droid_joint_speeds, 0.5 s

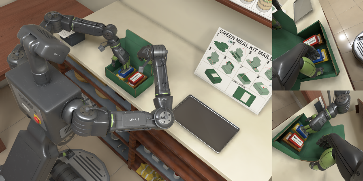R joints 73 37 -50 97 84 -77 -45, 543 -110 1038, 42 -1 -91, 3 100 0, 65, tips 15 7 124, 21 87 125, 4 87 125, -12 88 122, -27 89 109. L joints 91 29 -93 90 98 -65 -18, 490 54 922, -6 22 -97, -23 94 23, 36, tips 15 -22 124, 21 -75 126, 4 -71 125, -12 -72 122, -27 -74 109. Torso joints 387. Base. Camera -323 -769 2084, 50 42 -76, 68 -73 5

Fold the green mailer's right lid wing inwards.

[0.00, -0.01, 0.00, 0.00, -0.01, 0.00, 0.01, 0.33, 0.000, 0.000, 0.000, 0.000, 0.000, 0.000, 0.000, 0.000, 0.000, 0.000, 0.000, 0.000, 0.000, 0.000, 0.000, -0.02, 0.00, -0.02, 0.01, -0.03, 0.01, 0.01, 0.61, 0.000, 0.000, 0.000, 0.000, 0.008, 0.000, 0.000, 0.000, 0.000, 0.000, 0.000, 0.000, 0.000, 0.000, 0.000, 0.000, 0.000, 0.000, 0.000]
